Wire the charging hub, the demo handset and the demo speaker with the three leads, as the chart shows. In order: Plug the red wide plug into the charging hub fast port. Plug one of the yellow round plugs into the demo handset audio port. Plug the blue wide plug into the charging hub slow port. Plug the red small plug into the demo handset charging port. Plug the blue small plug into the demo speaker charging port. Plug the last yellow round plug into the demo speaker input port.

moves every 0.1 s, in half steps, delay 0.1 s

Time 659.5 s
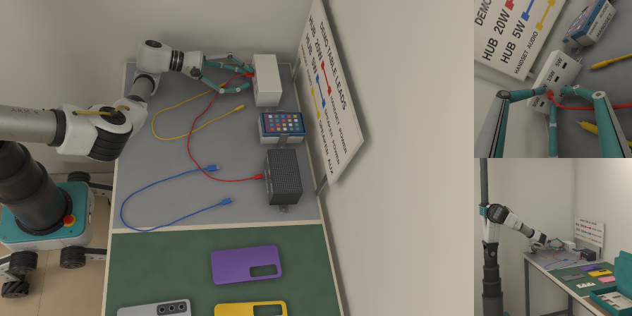C558 R528715454597522503478597499036t500476700i521512700m479512700e444673367

R476480498499500504500
R471466498499498515500e522482477
R473454497499496526500e531470468
R478444497499494537500
R476440498499494545500
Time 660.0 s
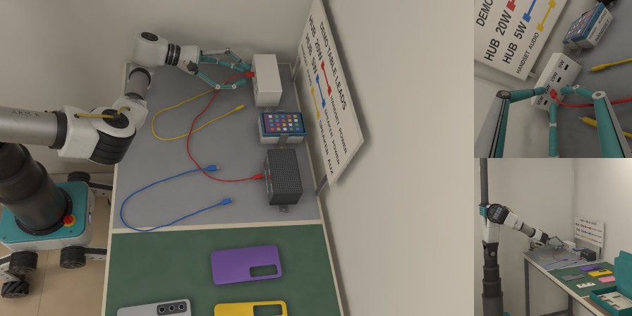C558 R524710454594533504467595498036t500476700i521512700m479512700e448670362

R470436498499496549500
R460436500497498550500
R447440500496502548500
R438446499496504546500
R442456500497506539500
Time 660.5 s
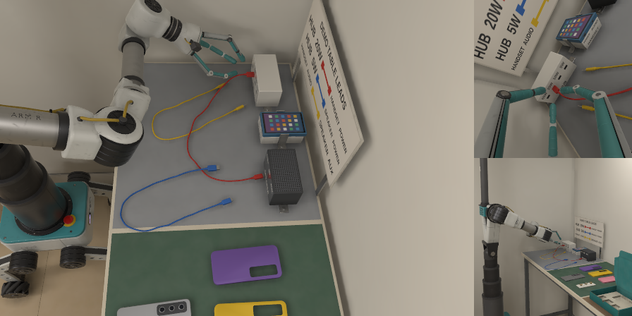C558 R517702453581558505442581497036t500476700i521512700m479512700e452664359

R452466498498506529500
R470480500498504518500
R483488500
hold
hold
